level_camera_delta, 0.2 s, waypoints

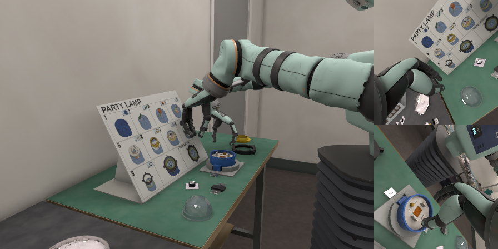R 128 299 1003, -8 99 -15, 88 1 -47, 52, tips 12 7 104, 17 71 105, 4 71 105. L 23 184 689, 0 100 0, 89 0 -46, 7, tips 12 -29 104, 18 -49 105, 4 -49 106. Camera 401, 0 23 97, 100 1 0

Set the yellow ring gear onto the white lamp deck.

R501494503500505500512t500492500i500508500m500509500 L500500499499500500499t500500500i500500500m500500500
